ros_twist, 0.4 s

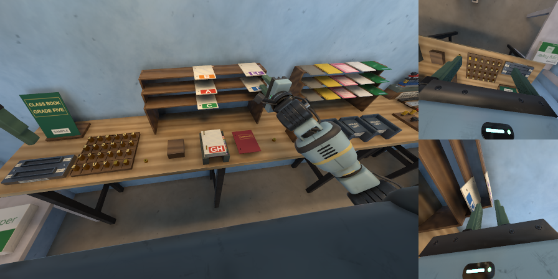R 650 -299 1106, 100 2 -1, 1 0 100, 28. L 383 368 1172, 0 0 -100, 0 100 0, 110. Base. Head -8 49. Camera 157 -11 1373, 65 -9 -76, -14 -99 0

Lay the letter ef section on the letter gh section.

right_twist: {linear: {x: 0.118, y: -0.009, z: 0.009}, angular: {x: 0.00, y: 0.00, z: 0.00}}
right_gripper: {position: 0.028}
left_twist: {linear: {x: 0.000, y: 0.000, z: 0.000}, angular: {x: 0.00, y: 0.00, z: 0.00}}
left_gripper: {position: 0.110}
cmd_vel: {linear: {x: 0.000, y: 0.000}, angular: {z: 0.000}}
head: {pan: 0.00, tilt: 0.00}
